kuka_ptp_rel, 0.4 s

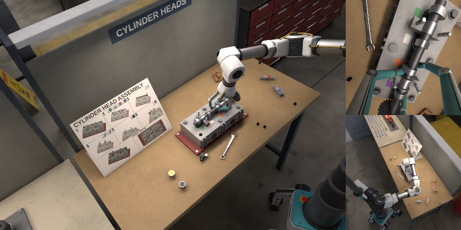R joints 65 30 -62 83 -125 96 -99, 618 -112 943, 17 -7 -98, 79 -59 18, 56, tips 0 1 196, 27 19 202, -60 35 198. Torso joints 440. Base. Camera 398 783 1952, 32 -58 -75, -92 -38 -10

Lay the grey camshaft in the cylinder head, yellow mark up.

PTP_REL {A1 0.04, A2 -0.07, A3 -0.02, A4 -0.13, A5 0.00, A6 -0.01, A7 -0.05}
GRIP(77.6)
SET_thumb({thumb_x 0.0, thumb_y -17.4, thumb_z 3.3})
SET_index({index_x 29.2, index_y 20.1, index_z 3.8})
SET_middle({middle_x -22.1, middle_y 14.2, middle_z -1.0})
